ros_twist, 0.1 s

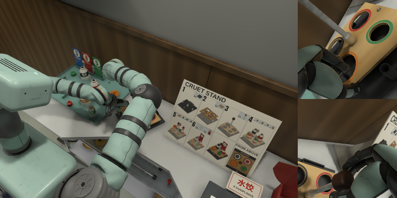R 558 -10 977, 0 0 -100, 62 -78 0, 39, tips 12 14 104, 18 65 105, 3 65 105. L 513 56 843, 0 0 -100, -91 42 0, 9, tips 13 -28 104, 17 -49 105, 3 -50 105. Base. Camera -34 -464 1765, 56 38 -74, 56 -83 0

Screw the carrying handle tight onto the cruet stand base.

right_twist: {linear: {x: -0.005, y: -0.002, z: 0.002}, angular: {x: -0.01, y: 0.01, z: 1.86}}
right_gripper: {position: 0.039}
right_thumb: {thumb_x: 0.000, thumb_y: 0.000, thumb_z: 0.000}
right_index: {index_x: 0.000, index_y: 0.000, index_z: 0.000}
right_middle: {middle_x: 0.000, middle_y: 0.000, middle_z: 0.000}
left_twist: {linear: {x: 0.000, y: 0.000, z: 0.000}, angular: {x: 0.00, y: 0.00, z: 0.00}}
left_gripper: {position: 0.000}
left_thumb: {thumb_x: 0.000, thumb_y: 0.000, thumb_z: 0.000}
left_index: {index_x: 0.000, index_y: 0.000, index_z: 0.000}
left_middle: {middle_x: 0.000, middle_y: 0.000, middle_z: 0.000}
cmd_vel: {linear: {x: 0.000, y: 0.000}, angular: {z: 0.00}}
